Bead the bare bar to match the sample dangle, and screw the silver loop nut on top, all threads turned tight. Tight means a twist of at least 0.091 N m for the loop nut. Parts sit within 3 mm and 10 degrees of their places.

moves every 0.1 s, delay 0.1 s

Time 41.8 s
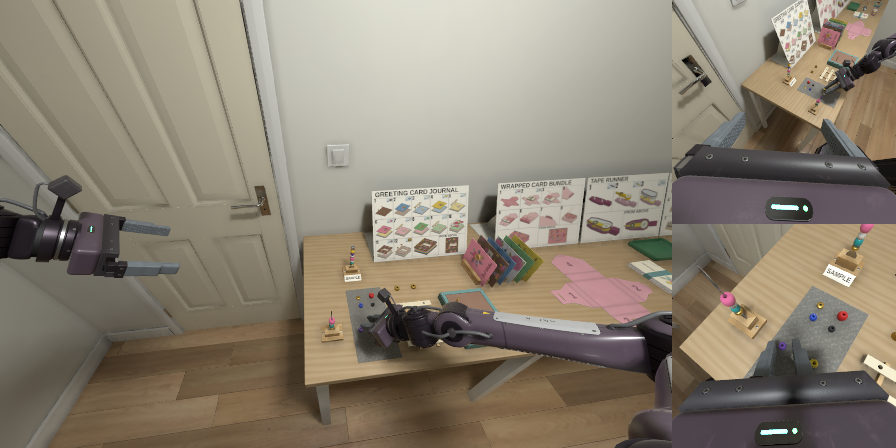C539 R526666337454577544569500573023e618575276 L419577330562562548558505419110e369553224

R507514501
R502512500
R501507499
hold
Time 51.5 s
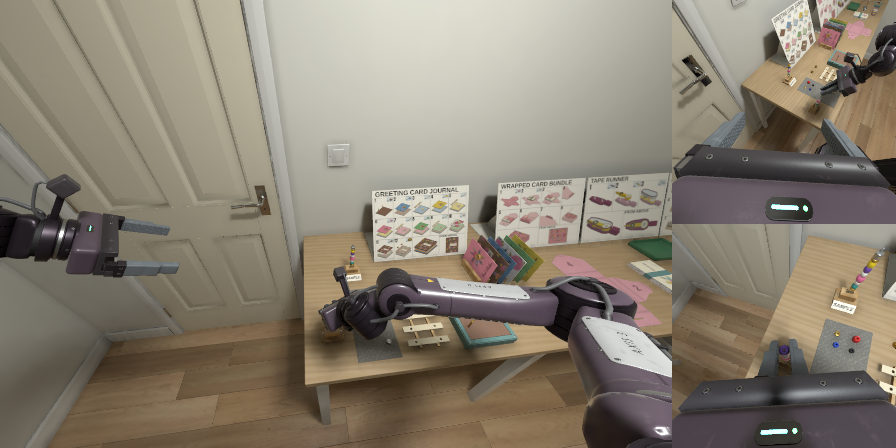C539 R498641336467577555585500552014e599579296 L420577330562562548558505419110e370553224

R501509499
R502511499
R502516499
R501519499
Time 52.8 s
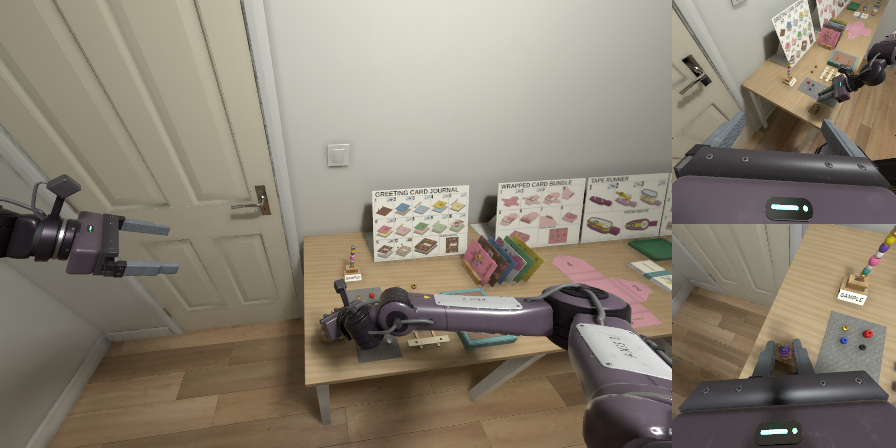C539 R498652336467577555586500552024e600582294 L420577330562562548558505419110e370553223

R522499489500503500500
R533504493500507500500
R541511502500510500500
R545516510500512500500
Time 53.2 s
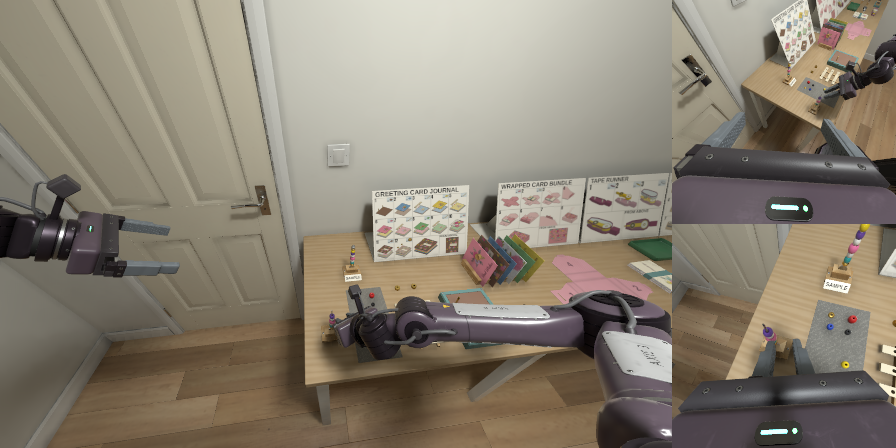C539 R509653333471577557589500545024e606579289 L420577330562562548558505419110e370553224

R546519514500513500500
R545519514500513500500
R542518513500512500500
R536517510500511500500e505497494
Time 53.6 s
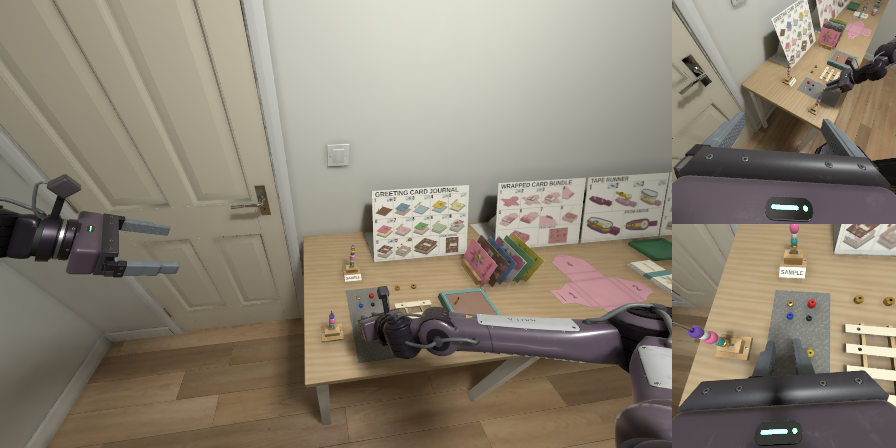C539 R529661339482577561596500527024e614577281 L419577330562562548558505419110e370553224

R525517506500508500500e501499499
R514515504501504500500
R506514501
R502511500
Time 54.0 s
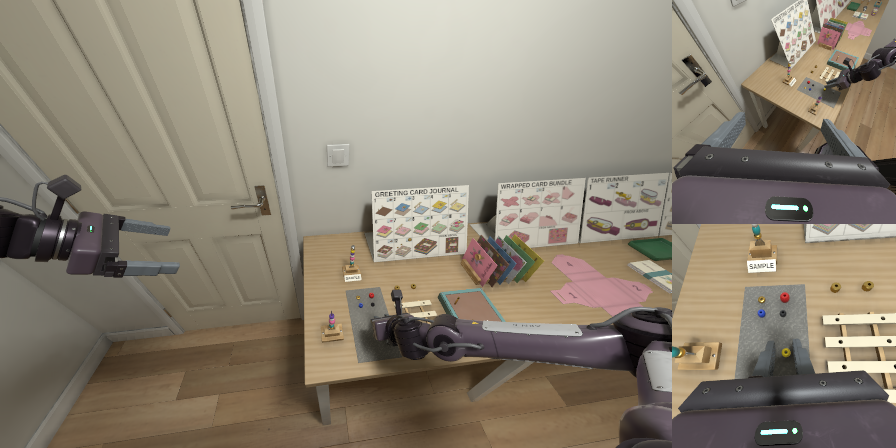C539 R538669342489577563598500518024e615577280 L419577330562562548558505419110e370553224

R501506499
hold
hold
R501508499
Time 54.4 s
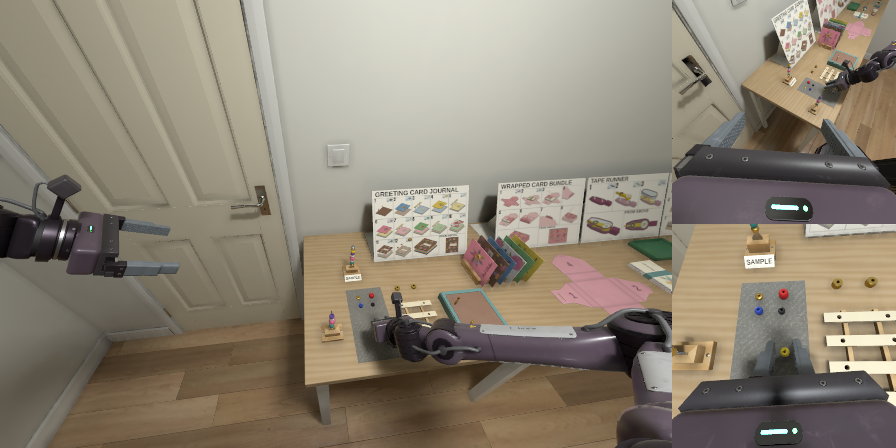C539 R538671342488577563598500518024e614578280 L419577330562562548558505419110e370553224

R500515500
R500514500500501500500
R500510499
R501505499500500500500
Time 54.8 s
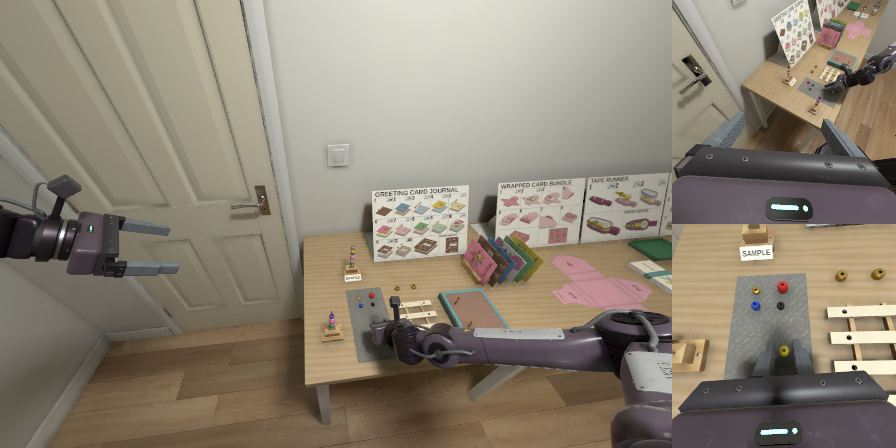C539 R538677342489577563599500517024e612580281 L419577330562562548558505419110e370553224

hold
hold
R500500499500500500475
hold
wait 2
